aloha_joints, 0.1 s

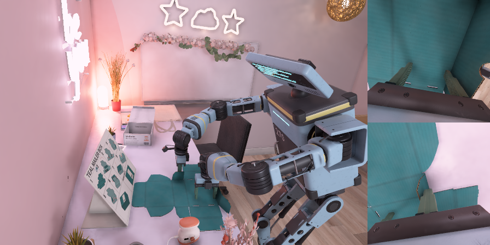R joints 100 12 -97 57 84 -75 45, 601 -99 51, 1 0 -100, 2 -100 0, 0. L joints 97 17 -102 85 76 -72 -17, 481 53 15, 0 0 -100, -100 -2 0, 80. Torso joints 443. Base. Camera 706 1016 839, -9 -91 -40, -100 8 5
[1.688, 0.291, -1.789, 1.484, 1.322, -1.264, -0.294, 0.73, 1.737, 0.211, -1.693, 0.996, 1.466, -1.308, 0.794, 0.00, 0.443, 0.000, 0.000, 0.000]

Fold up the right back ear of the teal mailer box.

[1.678, 0.286, -1.796, 1.468, 1.315, -1.252, -0.305, 0.73, 1.703, 0.157, -1.691, 0.918, 1.452, -1.283, 0.774, 0.00, 0.442, 0.000, 0.000, 0.000]
